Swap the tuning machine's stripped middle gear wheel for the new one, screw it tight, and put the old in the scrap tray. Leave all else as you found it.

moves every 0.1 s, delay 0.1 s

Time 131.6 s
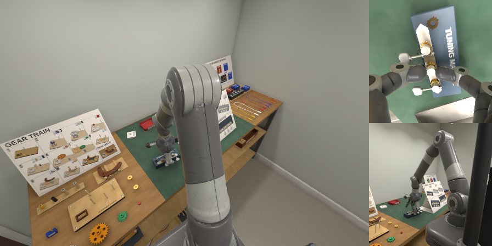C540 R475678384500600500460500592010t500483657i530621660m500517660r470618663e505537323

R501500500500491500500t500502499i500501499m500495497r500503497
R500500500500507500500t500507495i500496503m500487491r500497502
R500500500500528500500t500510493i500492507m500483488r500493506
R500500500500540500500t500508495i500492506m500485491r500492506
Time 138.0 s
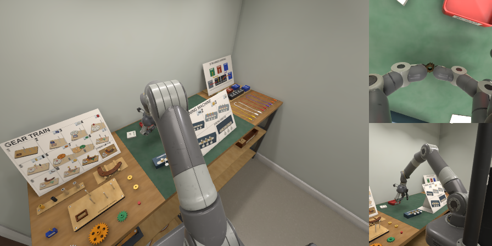C540 R442669436486597520567494574008t500483658i530600674m500514660r470603672e484558341

R484498546507528503500
R485498545507527502500
R487498542507524501500
R488499537507521501500
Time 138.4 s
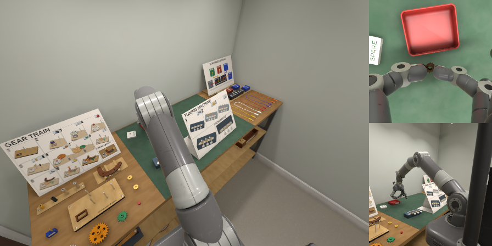C540 R436668456494594533591493540008t500483658i530600674m500514660r470601674e472573347

R490503528506516500500
R493507518504511500500
R496506509503505500500
hold
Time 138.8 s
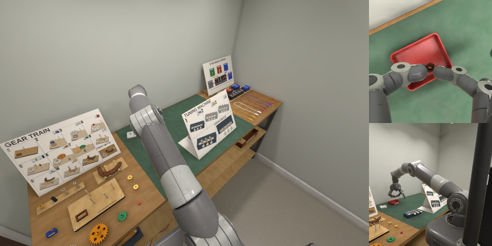C540 R433670467501592539598491518008t500483658i530600674m500514660r470601674e467585350

hold
hold
R500509501500501500500
R500518502
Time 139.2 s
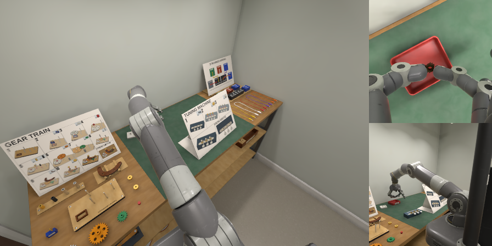C540 R432670468501592540598491518008t500483658i530600674m500514660r470601674e466586350

R500525502500501500500
R499526501
R499522501501501500500
R499516501500501500500t500502499m500497499
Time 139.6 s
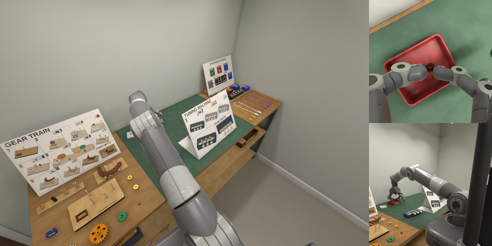C540 R432681468502592540598491516008t500483658i530600674m500514660r470601674e465592352

R500508500t500501500m500499500
Rt500499500m500501500
R500499500t500497500m500502500
Rt500496500m500504500
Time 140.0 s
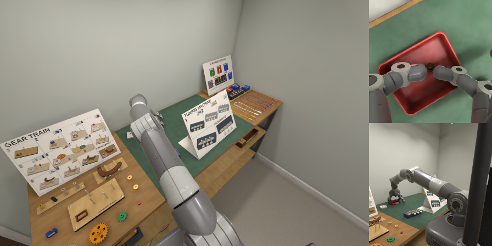C540 R432684468502592540598491516008t500482658i530600674m500514660r470601674e465594353

Rt500497500i500511494r500511493
Ri500515491r500516490
Ri500516489r500516489
Ri500514490r500513490
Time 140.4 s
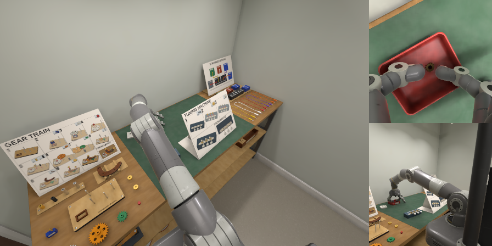C540 R432684468502592540598491516015t500479658i530611667m500518660r470613667e465594353

Ri500510492r500509493
Ri500506495r500506495
hold
Ri500505496r500501499
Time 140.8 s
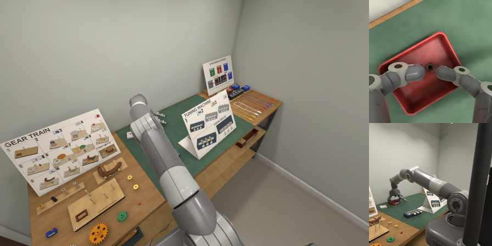C540 R432684468502592540598491516016t500479658i530621660m500518660r470623658e465594353

R500499500
R500492500i500503497
R500484500t500496500m500504500
R501476497t500488501m500512500
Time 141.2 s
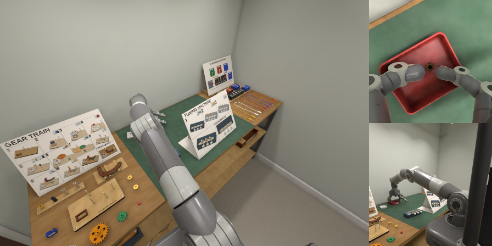C540 R432682468502592540598491516016t500479658i530625657m500518660r470624657e465592352

R503470493499500501500m500512500
R507467484497500502500
R512467476496499502500t500496500
R513467472495498502500
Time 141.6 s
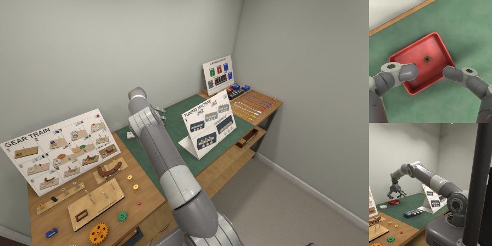C540 R434669463500593538598493516038t500468658i530625657m500530660r470624657e468577346

R513468471494499502500
R512471473494499502500
R511473475495499502500
R509478480495499501500
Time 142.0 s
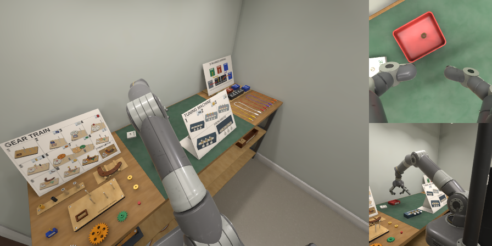C540 R440655451496595531598498519040t500467658i530625657m500531660r470624657e474561338

R506484485496500501500
R503492493
R501498498
hold
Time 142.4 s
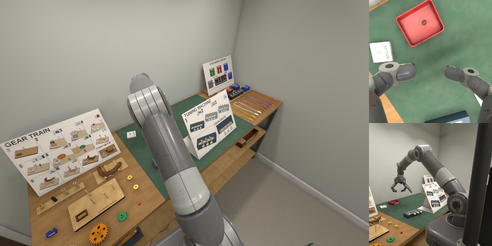C540 R442649446494596528598500519040t500467658i530625657m500531660r470624657e476557336

hold
hold
hold
hold
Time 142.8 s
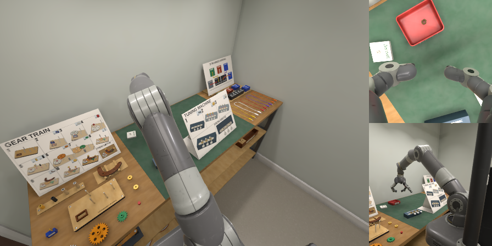C540 R442649446495596527598500519040t500467658i530625657m500531660r470624657e476558336

hold
hold
hold
hold
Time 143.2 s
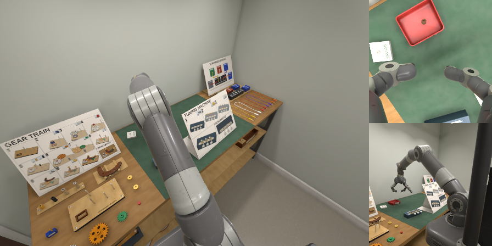C540 R442649446495596527598500519040t500467658i530625657m500531660r470624657e476558336

hold
hold
hold
hold
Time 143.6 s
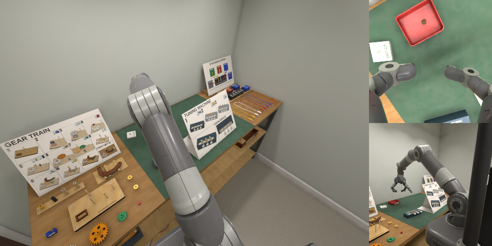C540 R442649446495596527598500519040t500467658i530625657m500531660r470624657e476558336

done
